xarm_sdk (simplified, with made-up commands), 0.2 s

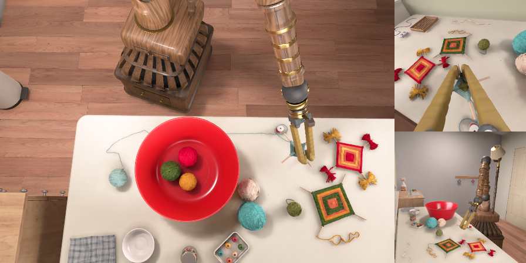R 508 902 81, 52 53 -67, 71 -70 0, 9. Camera 814 538 1218, -22 -9 -97, -34 94 -1
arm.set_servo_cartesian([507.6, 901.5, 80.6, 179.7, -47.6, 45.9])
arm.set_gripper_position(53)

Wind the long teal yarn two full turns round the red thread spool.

arm.set_servo_cartesian([482.4, 947.7, 81.1, 179.8, -48.0, 45.9])
arm.set_gripper_position(52)
